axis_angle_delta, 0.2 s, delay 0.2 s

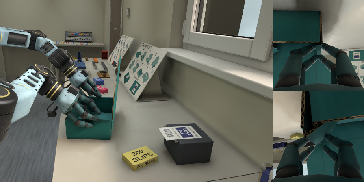R 500 -97 81, 78 -13 -61, 25 96 12, 26, tips 19 -19 131, 19 23 132, -19 19 131, -19 -19 131. L 526 128 71, 65 -16 -74, 24 97 0, 6, tips 19 11 131, 19 -10 131, -19 -7 130, -19 5 130. Base. Camera 455 -757 397, 27 91 -31, 96 -26 6

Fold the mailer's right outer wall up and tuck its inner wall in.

right position: -0.1 -0.1 -0.4; rotation: -0.73 0.64 -0.22 4.4; gripper: 1.1; thumb: 0.0 0.1 0.0; index: 0.0 -0.9 -0.2; middle: 0.0 0.0 0.0; ring: 0.0 0.0 0.1
left position: 0.0 0.1 -0.1; rotation: 0.57 0.82 0.06 0.1; gripper: 0.0; thumb: 0.1 -0.3 -0.1; index: -0.2 0.8 -0.3; middle: 0.0 0.5 -0.2; ring: 0.0 -0.5 -0.2
base: 0.0 0.0 0.0
